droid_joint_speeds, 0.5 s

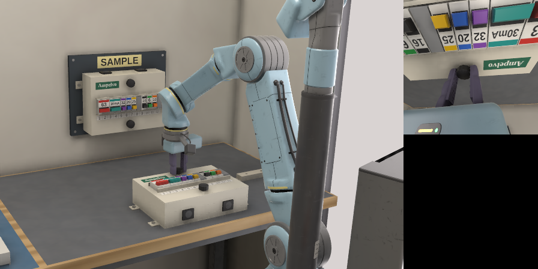R joints 17 18 8 106 -21 65 -16, 504 -80 86, 0 0 -100, 16 99 0, 23. Torso joints 392. Base. Camera -511 980 621, 63 -72 -28, -75 -66 4

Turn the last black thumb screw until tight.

[-0.18, 0.03, -0.23, -0.04, 0.08, 0.02, 1.06, 0.74, 0.000, 0.000, 0.000, 0.000]
